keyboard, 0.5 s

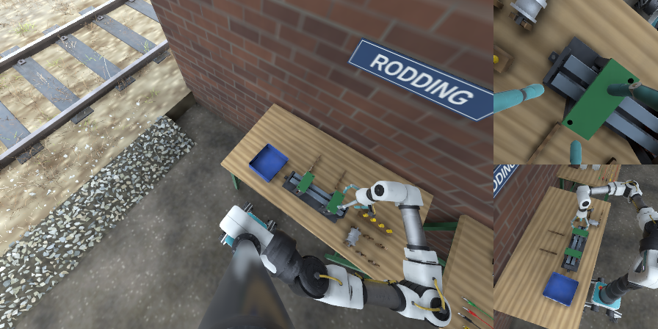R 554 939 141, -1 100 1, -85 -1 52, 93, tips 0 -53 200, 46 26 199, -46 26 200. Base. Camera 1119, -1 93 36, 100 1 0

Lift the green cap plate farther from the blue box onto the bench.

> a30 r9 w9 e4
